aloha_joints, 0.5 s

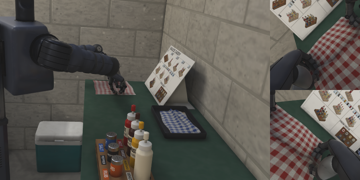R joints 73 -12 -92 54 36 -85 97, 615 106 13, 3 -2 -100, 91 -42 4, 23, tips 17 33 122, 23 70 125, 6 72 124, -10 40 65, -21 39 58. L joints 59 30 -43 48 74 -60 -41, 711 282 12, 3 -2 -100, -76 65 -3, 7, tips 17 -43 118, 21 -63 123, 4 -67 123, -12 -71 122, -28 -73 109. Torso joints 706. Base. Camera -407 -1200 605, 63 70 -33, 76 -64 9
[1.022, 0.526, -0.746, 0.835, 1.300, -1.056, -0.710, 0.07, 0.017, -0.043, 0.118, 0.021, -0.063, 0.123, 0.004, -0.067, 0.123, -0.012, -0.071, 0.122, -0.028, -0.073, 0.109, 1.272, -0.211, -1.598, 0.949, 0.628, -1.491, 1.689, 0.24, 0.017, 0.033, 0.122, 0.023, 0.070, 0.125, 0.006, 0.072, 0.124, -0.010, 0.040, 0.065, -0.021, 0.039, 0.058, 0.706, 0.000, 0.000, 0.000]

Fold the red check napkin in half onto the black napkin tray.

[1.020, 0.522, -0.741, 0.822, 1.307, -1.052, -0.727, 0.44, 0.014, -0.018, 0.125, 0.021, -0.075, 0.125, 0.004, -0.074, 0.126, -0.013, -0.073, 0.122, -0.027, -0.075, 0.109, 1.267, -0.216, -1.601, 0.933, 0.629, -1.484, 1.684, 0.51, 0.013, 0.009, 0.125, 0.024, 0.074, 0.125, 0.006, 0.075, 0.125, -0.010, 0.040, 0.066, -0.021, 0.039, 0.059, 0.706, 0.000, 0.000, -0.001]
